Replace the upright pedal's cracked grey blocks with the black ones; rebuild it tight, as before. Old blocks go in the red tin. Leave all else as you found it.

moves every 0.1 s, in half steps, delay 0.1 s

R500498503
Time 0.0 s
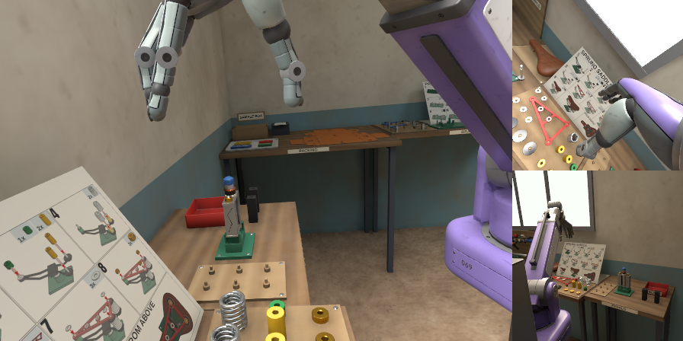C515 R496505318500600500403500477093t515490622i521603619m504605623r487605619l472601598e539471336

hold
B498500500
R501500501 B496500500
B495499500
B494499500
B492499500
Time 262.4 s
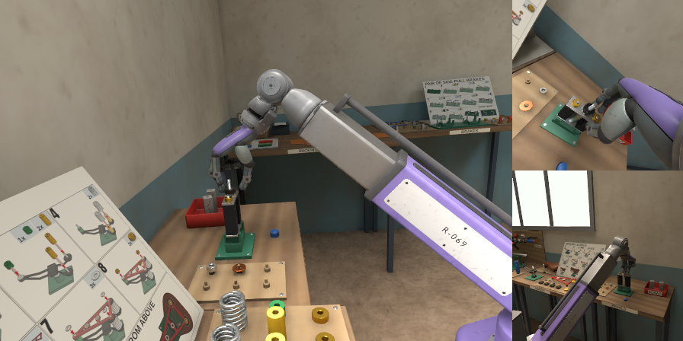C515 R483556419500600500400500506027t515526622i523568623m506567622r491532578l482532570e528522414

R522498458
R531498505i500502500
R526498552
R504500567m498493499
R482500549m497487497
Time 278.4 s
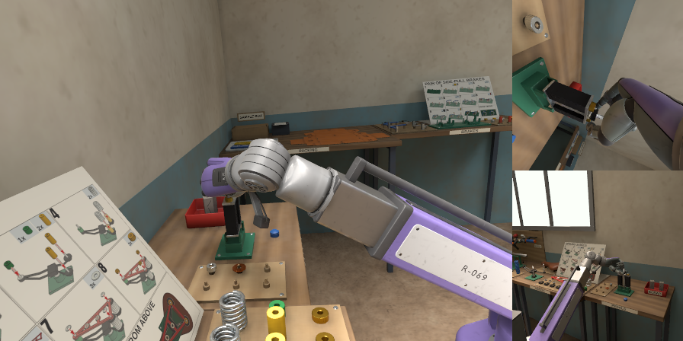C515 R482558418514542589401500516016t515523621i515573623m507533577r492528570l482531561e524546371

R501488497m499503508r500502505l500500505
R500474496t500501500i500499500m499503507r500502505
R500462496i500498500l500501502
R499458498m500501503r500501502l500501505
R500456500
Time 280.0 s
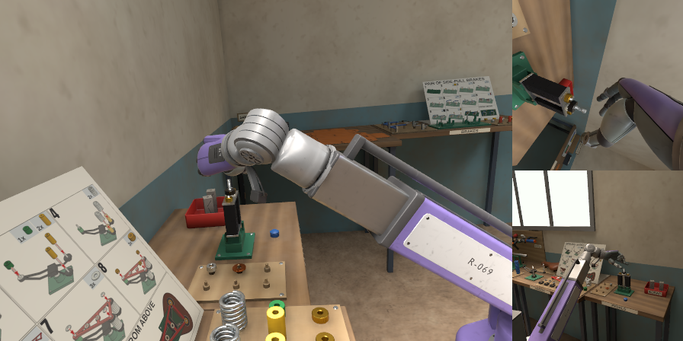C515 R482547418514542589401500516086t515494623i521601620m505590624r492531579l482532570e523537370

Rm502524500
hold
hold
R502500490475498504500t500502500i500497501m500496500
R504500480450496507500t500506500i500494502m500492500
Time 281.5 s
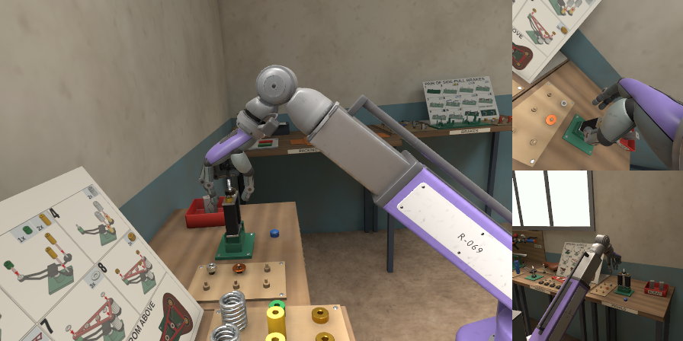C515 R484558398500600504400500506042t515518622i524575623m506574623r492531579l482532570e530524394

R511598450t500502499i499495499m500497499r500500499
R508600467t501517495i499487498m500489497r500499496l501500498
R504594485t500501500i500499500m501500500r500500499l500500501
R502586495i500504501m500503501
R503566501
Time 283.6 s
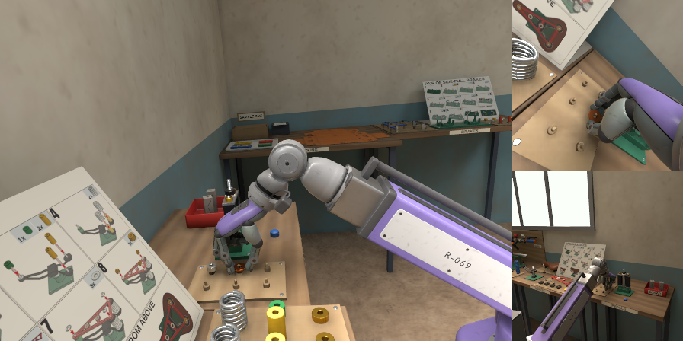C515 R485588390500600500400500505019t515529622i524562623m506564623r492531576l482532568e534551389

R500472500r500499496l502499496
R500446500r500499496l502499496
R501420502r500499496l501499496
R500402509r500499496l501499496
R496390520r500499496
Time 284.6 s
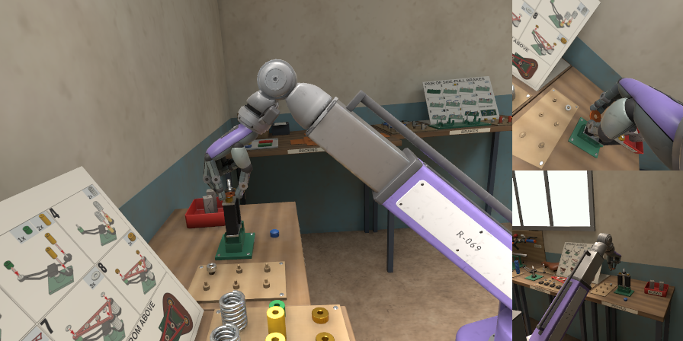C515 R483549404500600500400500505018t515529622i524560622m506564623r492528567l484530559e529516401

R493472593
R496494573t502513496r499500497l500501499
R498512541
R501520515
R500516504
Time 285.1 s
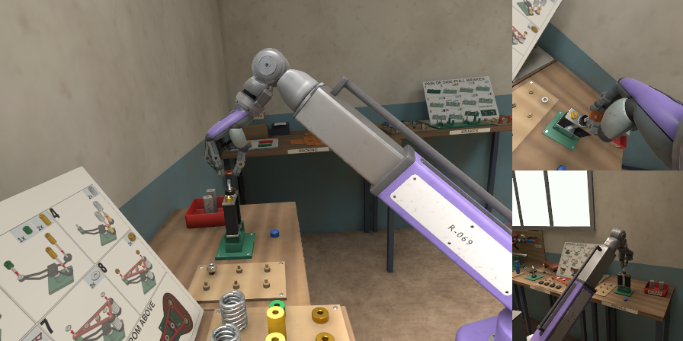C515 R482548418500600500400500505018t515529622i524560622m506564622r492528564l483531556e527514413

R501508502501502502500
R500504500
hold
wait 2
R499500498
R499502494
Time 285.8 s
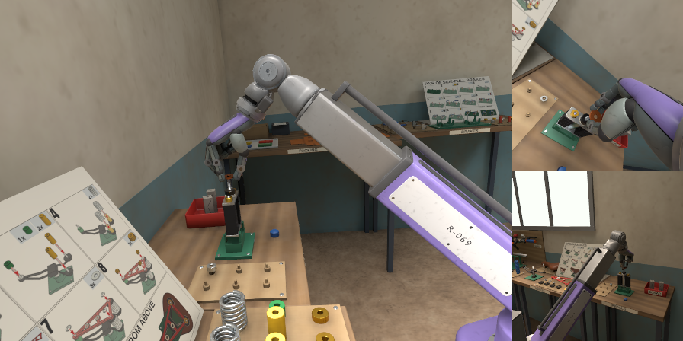C515 R482549419500600500400500506018t515529622i524560622m506564622r492528564l483531556e527516413

R499504494
R500506496
R500508500
R500510500
R500510500t500513496m500494498r500501499
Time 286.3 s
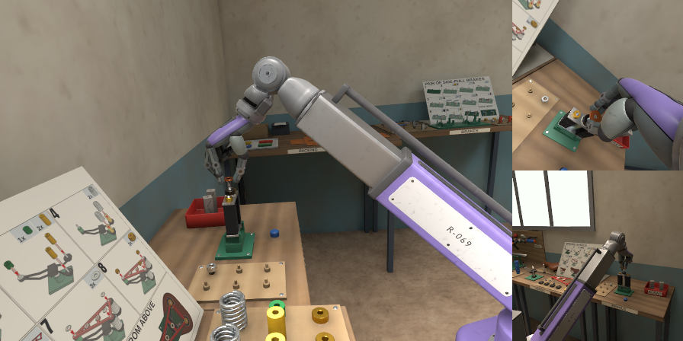C515 R482551418500600500400500506018t515529622i524560622m506564622r492528564l483531556e527517412

R502510499
R502510499
R502510499
R500510500
R500510500
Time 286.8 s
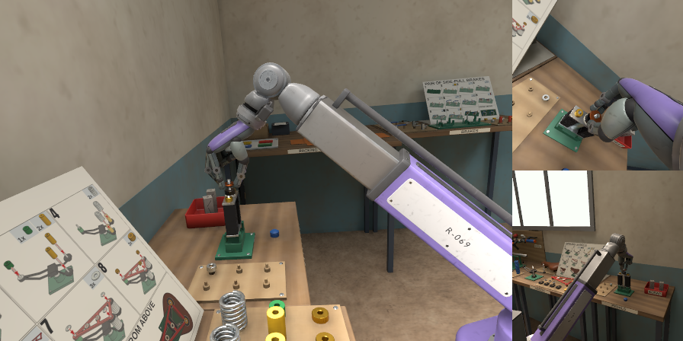C515 R482554418500600500400500506018t514529622i524560622m506564623r492529564l483531556e527520412

R500510500
R501510502
R501508502
hold
R500502500
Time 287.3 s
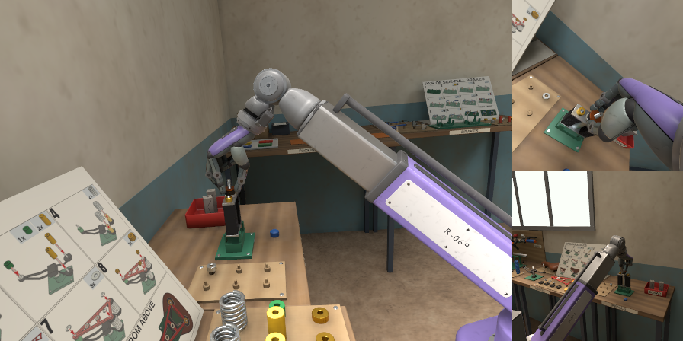C515 R482556418500600500400500506018t514529622i524560622m506564623r492529564l483531556e528522412

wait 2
Rt502509497i499497499m500495498r500500499
Rt500503499i500499499m500498499
Rt500499500i500501500m500501500r499500500
Rr499500500
Rm500501500r500500499
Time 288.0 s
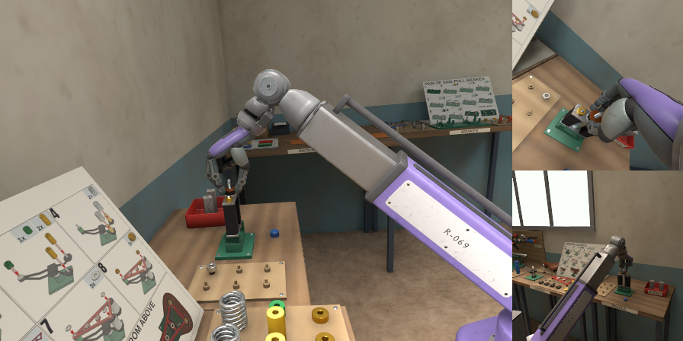C515 R482556418500600500400500506021t514528622i524561622m506565623r492529564l483531556e528522412

Rt500499500i500501500m500501500r500500499
Rt500497500i500503501m500503500
Rt500495500i500507501m500505500r500500503l500499504
Rt500497500i500507500m500504500r500501506l500500505
Rt501500500i500504500m500501500l500501509
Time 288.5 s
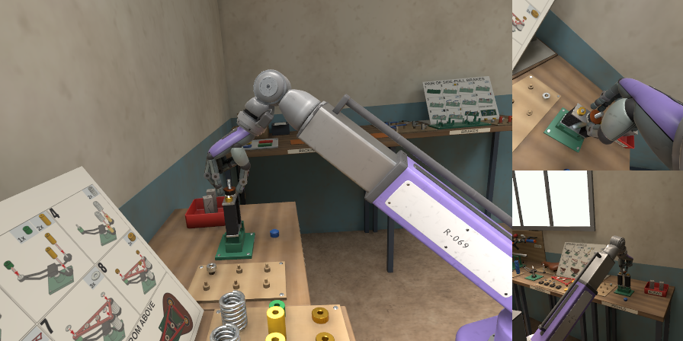C515 R482556418500600500400500506030t514524622i524568624m506570623r492529568l482530559e528522412

Rt501502500l500501506
Rr500501503l500500506
R501496497r499501503l500500505
R500482491r499501503
R496468479r499501503
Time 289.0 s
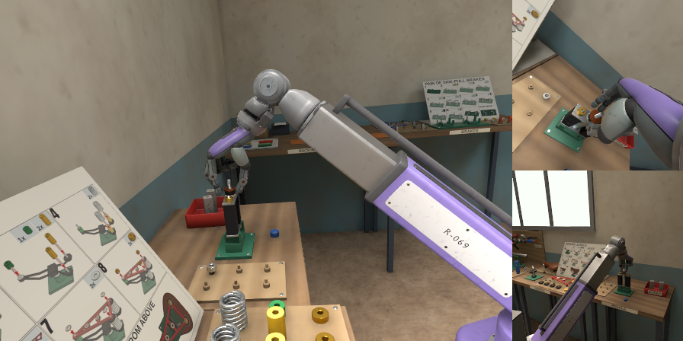C515 R482555417500600500400500506029t515525622i524569623m506569623r491531574l482531568e527521412

R489476452r500501502l501501502
R481494425499498498500r500500502l501501502
R473524410
R471546414r500500501
R471568427l500501501
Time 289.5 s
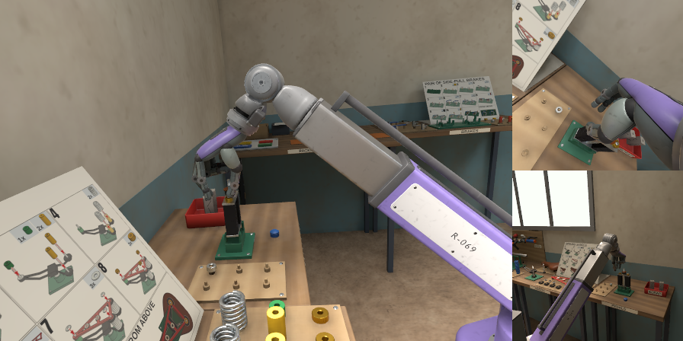C515 R477557401501600500400501505029t515525622i524569623m506569623r491532578l482532570e523522398

R472580440
R480588459
R488590475
R496582491
R498572496
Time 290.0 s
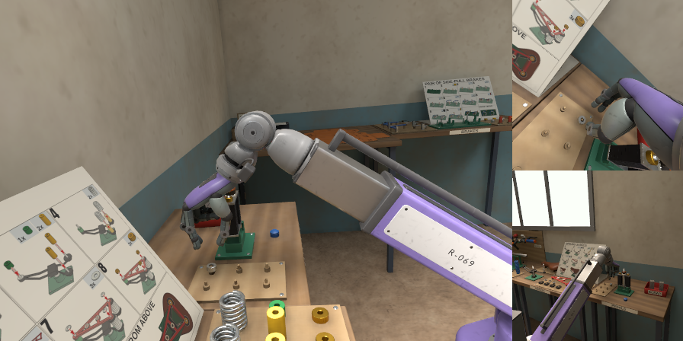C515 R472577391501600500400501505029t515525622i524569623m506569623r491532578l481532570e520541390

R500554500
R500540500
R501520502
hold
hold
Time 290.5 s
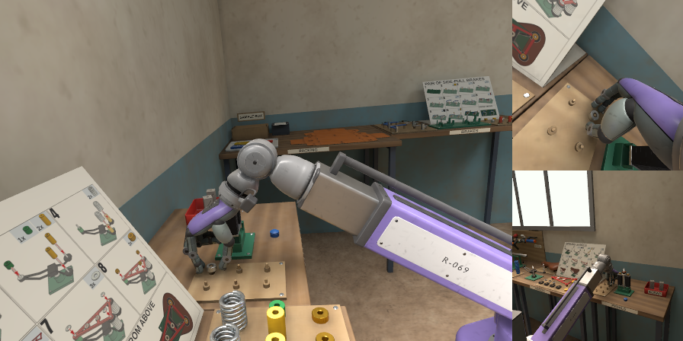C515 R472586391501600500400501505029t515525622i524569623m506569623r491532578l481532570e521548390

R502498499
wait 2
Rt500503500i500496500m500499500
Rt500506500i500493500m500495500
Ri500493499
Rt500505500i500493499m500495500
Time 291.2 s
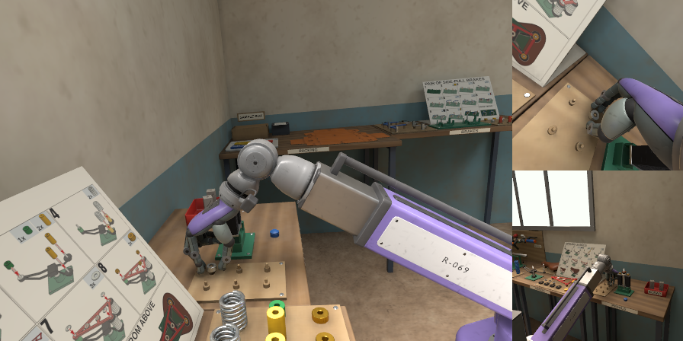C515 R472586391500600500400500505021t515529622i524564623m506566623r491532578l481532570e521548390

Rt500505500m500495500
Rt500505500m500495500
Rt500500499i500502500m500495500
Rt500502499i499498500m500499500
Rt501507497i499496499m500498498r500499498l501500499
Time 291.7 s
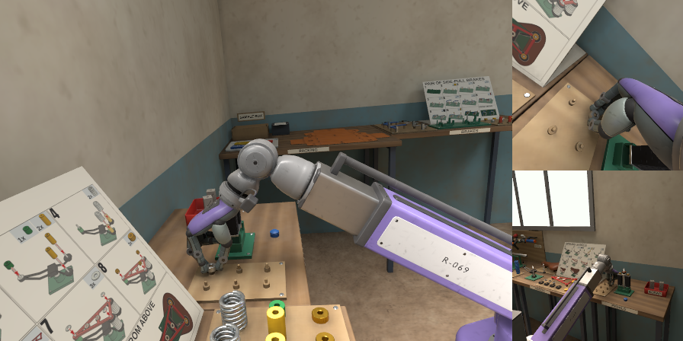C515 R472586391500600500400500505013t515532622i524561623m506560623r491532578l481532570e521548390

Rt501511497i499495499m500498498r500499496l502499496
R501496502t501510497m500497498
R501482502i499495499r500499496l502499496
R501462502m500496499r500499496l502499496
R501436502r500499496l501499496
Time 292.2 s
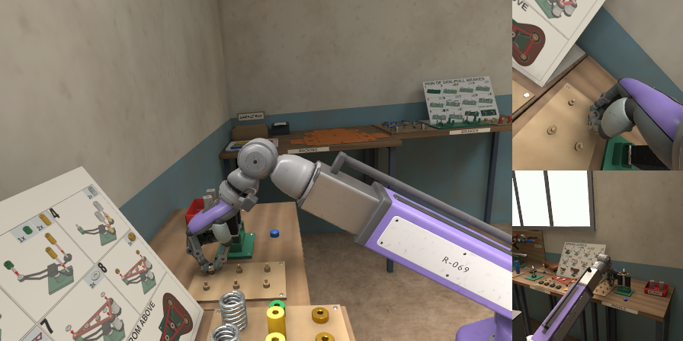C515 R472584391500600500400500505011t515535622i524560622m506561622r492530574l483531565e521546390

R502414504r500499496l501499496
R509396513i499495499m500496498r500499496l501500497
R515392526t501510497i499494499m500495498r500499496l501500497
R522394540r500499496
R527400554t501512496r500499496l500501498
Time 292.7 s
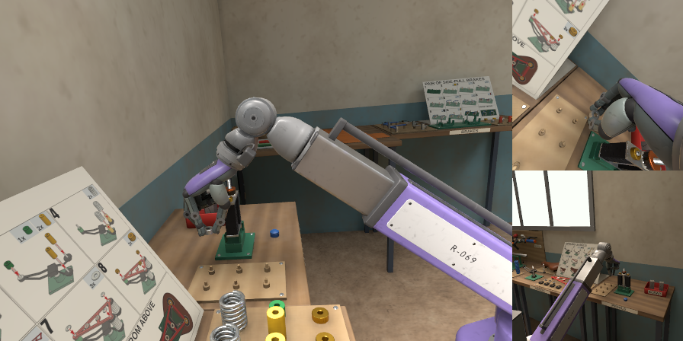C515 R474562394500600500400500505011t515534622i524559622m506560622r492529569l484530559e521525394

R530416570501500502500r500500496
R532434582l500501499
R529458586r500500497
R522480581
R515500557
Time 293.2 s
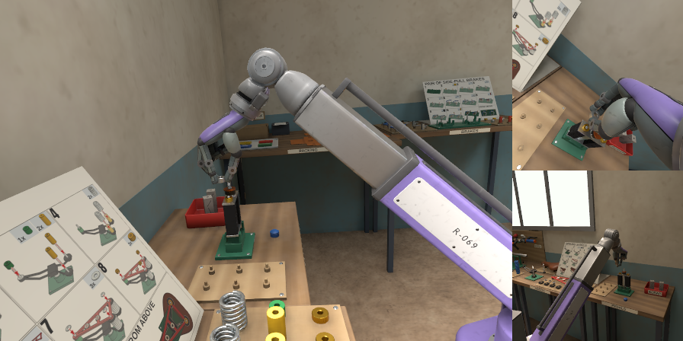C515 R481546412499600500400499505010t515534622i524559622m506560623r492528565l483531557e527512410

R509510531
R504512512
R501508506
hold
R501502502
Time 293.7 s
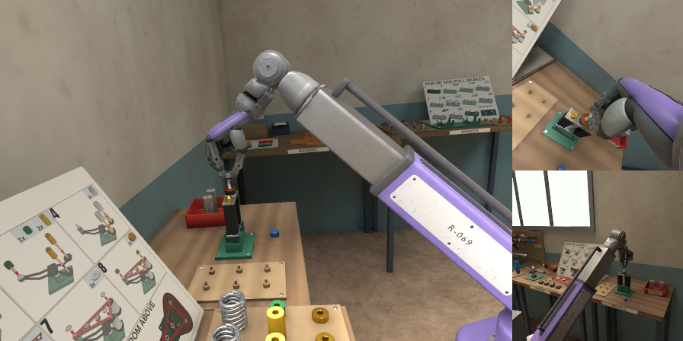C515 R482547419500600500400500505010t515534622i524559622m506560623r492528565l483531556e527514413

hold
hold
hold
R502500499t503512496
R501502497
R501506497
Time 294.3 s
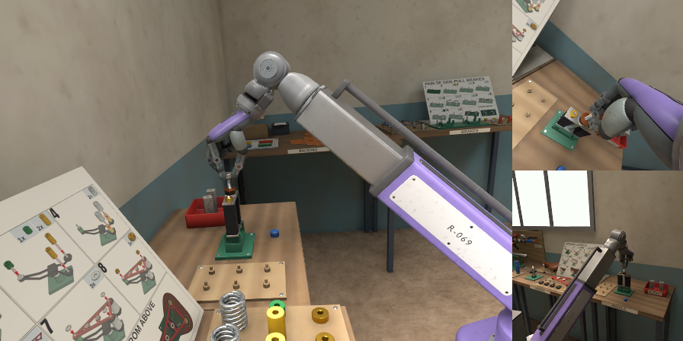C515 R482548419500600500400500505010t515534622i524559622m506560623r492528565l483531556e528515413

R501508497
R502508499
R500508500
R500508500
R500510500
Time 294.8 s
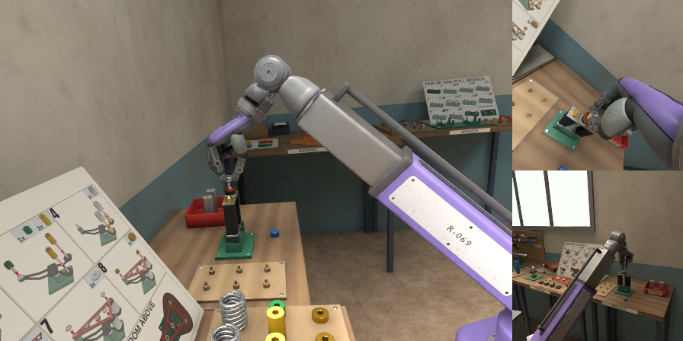C515 R482550418500600500400500505010t515534622i524559622m506560622r492528565l483531556e528517413

R500510500
R500510500
R502510499
R502510499
hold
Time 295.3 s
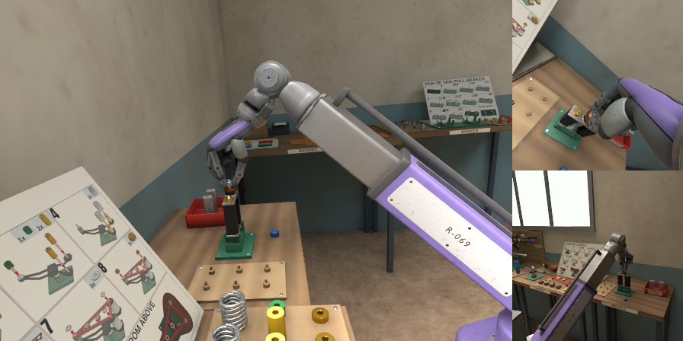C515 R482553418500600500400500505010t515534622i524559622m506560622r492528565l483531556e528519413

R500498500
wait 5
Rt501511496
Rt501505498i499498499m500498499r500500499
Rt501500500i500501500m500501500r501500500
R502500499t500499500r499500500
Ri500501500m500501500r499500500
Rt500499500i500501500m500501500
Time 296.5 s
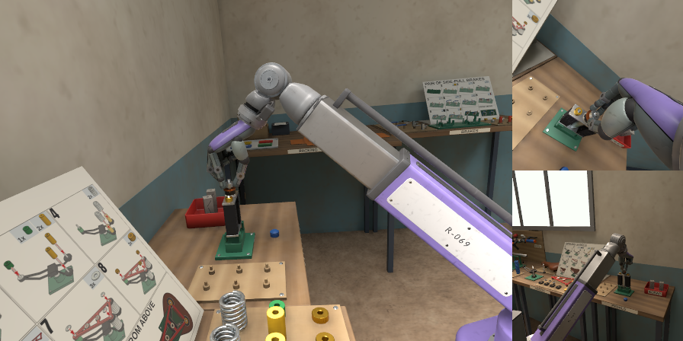C515 R482553418500600500400500505013t515533622i524560622m506562623r492528565l483531557e528519413

Rt500498500i500502500m500502500
Rt500495500i500506501m500505500r500500501l500500501
Ri500506501m500507500r500502505l500500506
Ri500504500m500504500r500501505l500500505
R500498500t500499500m500501500l500501509
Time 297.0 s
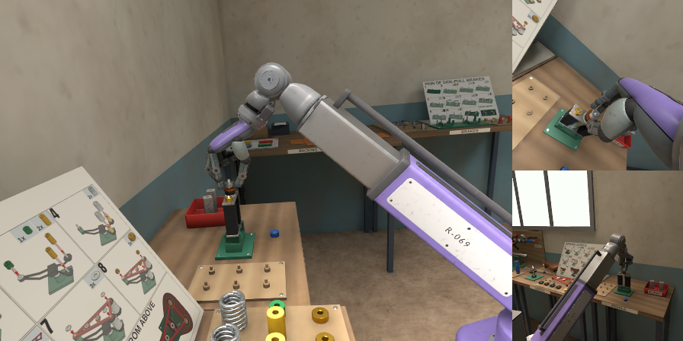C515 R482553418500600500400500505025t515528622i524567623m506569623r492529570l483531561e528519413

Rm500499500r500501503l500500504
Rr500501503
R501500488m500499500r499501503l500500502
R501500470r499501503l500501502
R511500468499500498500r500501503l500501502
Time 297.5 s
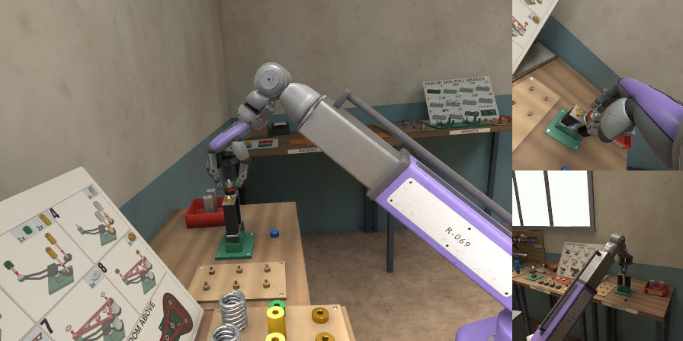C515 R482553416500600500400500505025t515528622i524567623m506567623r491531575l482531566e528519411

R529498481l500501502
R534498519r500500502l500501504
R525498559
R502500572m499493498
R479500548m498485497
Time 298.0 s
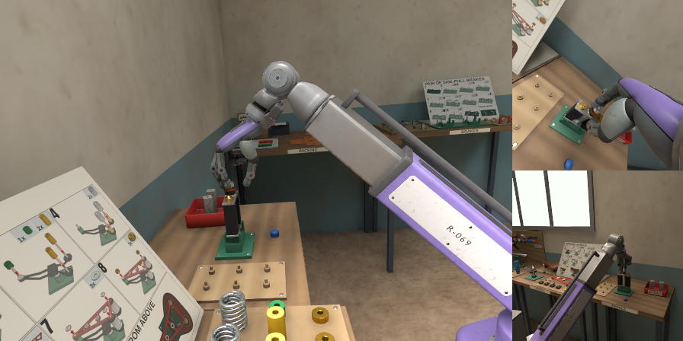C515 R486553420500600500400500504032t515528622i528576624m507572624r491531578l482532570e531519415

R471500501i496489499m499492498
R479500444i497491499m500499500
R502500432i499498500
R528498457i500501501m500502501
R533498513m500501500
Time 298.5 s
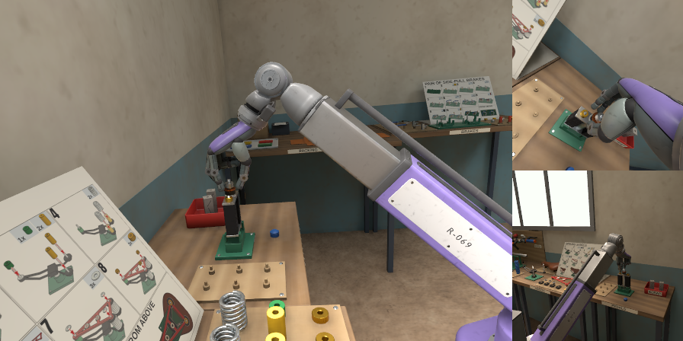C515 R485553413500600500400500505026t515528622i523567623m507570624r491531578l482532570e530519409

R524500562
R501500573
R480500550m497485497
R474500502i496491499m499492498
R481500447i498492498m500499500
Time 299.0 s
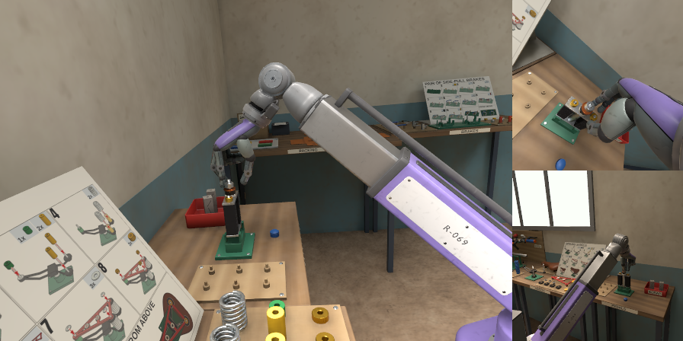C515 R484553422500600499400501505024t515528622i524568624m506565622r491531578l482532570e529519417

R502498432i500498499
R526498458i500501500
R534498510
R524500562
R501500573
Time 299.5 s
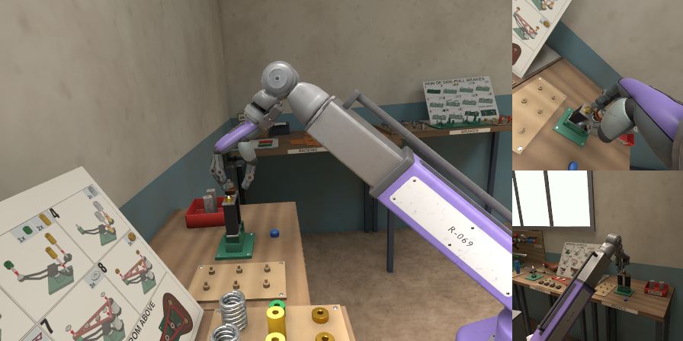C515 R487553417500600500400500505031t515528622i523567623m508580625r491531578l482532570e532519412

R478500551m497485497
R474500502i497489499m499492498
R480500445i499492499m500499500
R502500432i500498500
R526498458i500501500
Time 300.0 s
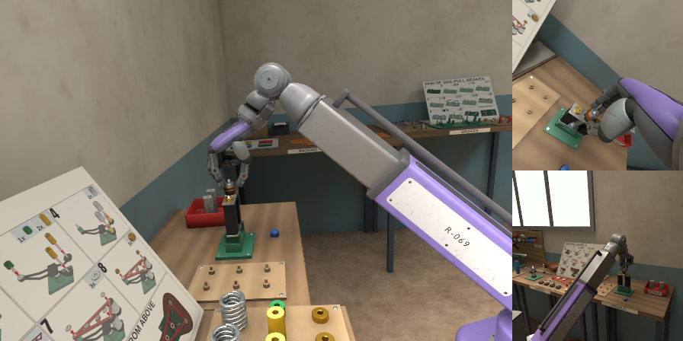C515 R483553415500600500400500505023t515528622i524565623m506566623r491531578l482532570e528519410

R535498512m500501500
R524498562
R501500573m499493498
R478500551m498485496
R473500500i496490499
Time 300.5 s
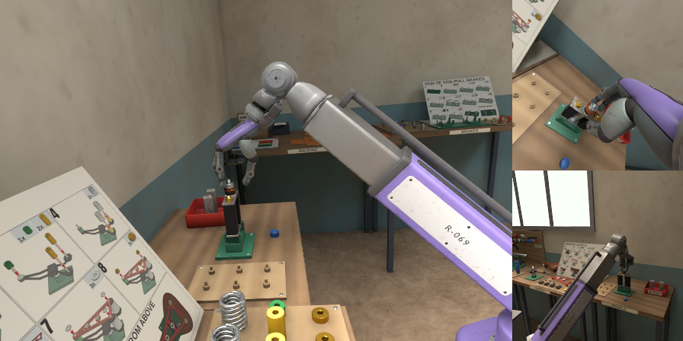C515 R485553423500600500400500505027t515528622i525573623m506567623r491531578l482532570e530519417

R480500445i498492499m500499500
R503500434i500498500m500501501
R526498458
R535498512i501501500m500501500
R523500560i500501500
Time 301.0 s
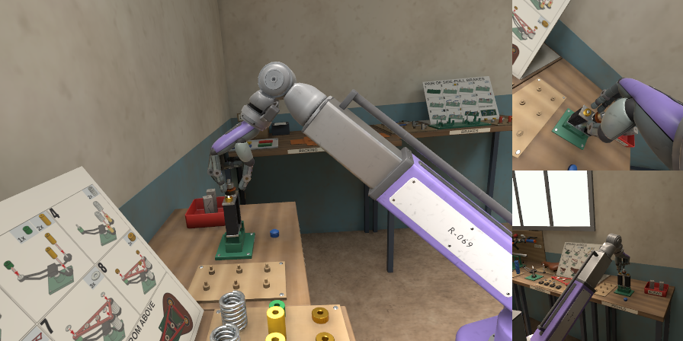C515 R486553414500600500400500505027t515528622i524566623m507573624r491531578l482532570e531520409

R501500573m499493498
R478500551m497485497
R475500526i496490499m499492498
R483500506i498492499m500499500
Ri500498500
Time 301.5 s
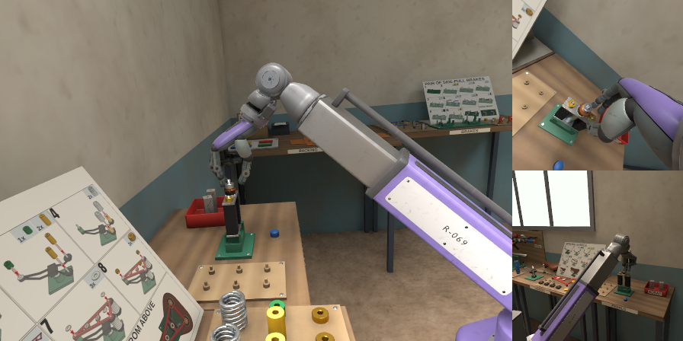C515 R483553423500600500400501505023t515528622i523566623m506565622r491531578l482532570e528519418

Rm500502501
R501498502i501501500
R501498493i500501500m500501500
R497498459
R501500430
R517500440
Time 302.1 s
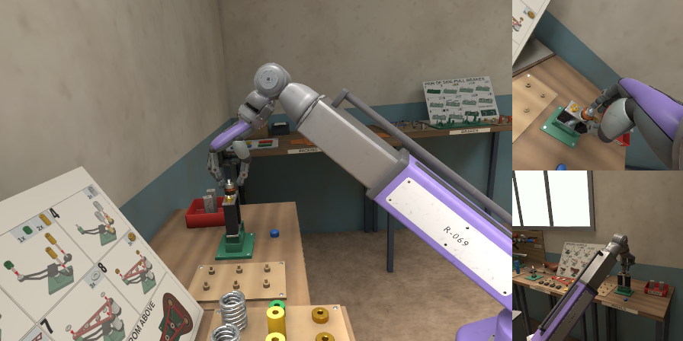C515 R483553415500600500400500506024t515528622i524567623m506567623r491531578l482532570e528519412

R533498481
R530498539
R513500572m500496499
R489500568m498489498
R473500531m499486497
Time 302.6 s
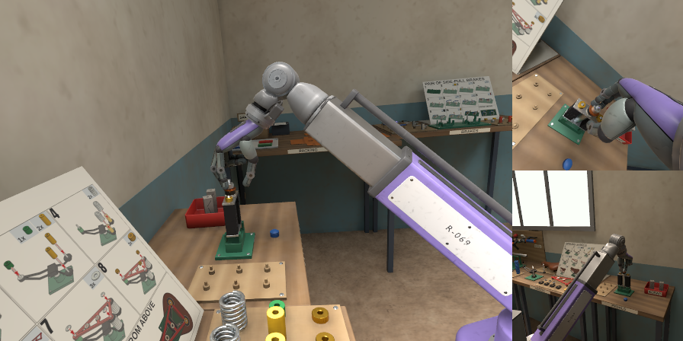C515 R485553423500600500400500505027t515528622i525572624m506567623r491531578l482532570e531519416

R475500472i497489499m500496499
R489500432i499496500m500501500
R515498441i500499500
R533498481i500501500
R532498538
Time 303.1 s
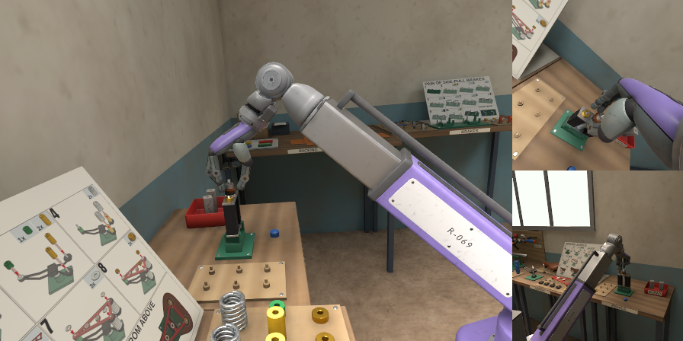C515 R485553414500600500400500505026t515528622i523566623m507570623r491531578l482532570e531520409

R515500571
R488502566m497488498
R474502533m498485497
R475500472i497489499m500496499
R489498434i500496499m500501500
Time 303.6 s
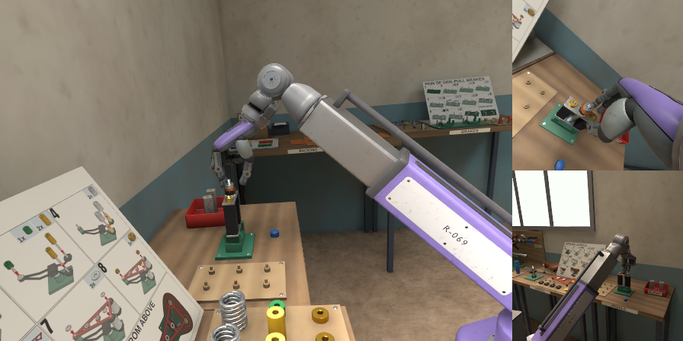C515 R483553421501600500400501505023t515528622i523567623m506565622r491531578l482532570e528519415

R515498441i500499500
R533498481i500501500m500501500
R530498539i500501500
R513500572
R488502566m498488498
